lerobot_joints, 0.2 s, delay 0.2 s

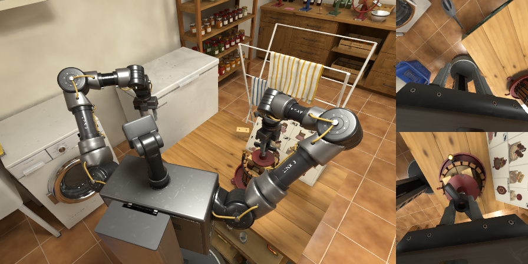R joints 151 42 -131 121 -71 38 -76, 420 -322 1079, 0 1 -100, 84 -55 -1, 29. L joints 146 31 -127 109 -71 42 -6, 470 269 1102, 0 0 -100, 24 -97 0, 52. Torso joints 649. Base. Camera -311 -279 1825, 69 25 -68, 29 -96 -6
{"right_j1.pos": 150.7, "right_j2.pos": 41.6, "right_j3.pos": -130.7, "right_j4.pos": 121.5, "right_j5.pos": -71.4, "right_j6.pos": 38.4, "right_j7.pos": -76.3, "right_grip.pos": 27, "left_j1.pos": 145.6, "left_j2.pos": 30.5, "left_j3.pos": -127.4, "left_j4.pos": 108.9, "left_j5.pos": -71.2, "left_j6.pos": 42.1, "left_j7.pos": -6.5, "left_grip.pos": 47, "t1.pos": 648.8, "forward.pos": 0.0, "left.pos": 0.0, "turn_left.pos": 0.0}

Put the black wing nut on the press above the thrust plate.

{"right_j1.pos": 149.7, "right_j2.pos": 41.9, "right_j3.pos": -130.5, "right_j4.pos": 122.5, "right_j5.pos": -70.7, "right_j6.pos": 37.0, "right_j7.pos": -75.2, "right_grip.pos": 0, "left_j1.pos": 145.6, "left_j2.pos": 30.6, "left_j3.pos": -127.4, "left_j4.pos": 108.9, "left_j5.pos": -71.2, "left_j6.pos": 42.1, "left_j7.pos": -6.5, "left_grip.pos": 47, "t1.pos": 648.8, "forward.pos": 0.0, "left.pos": 0.0, "turn_left.pos": 0.0}
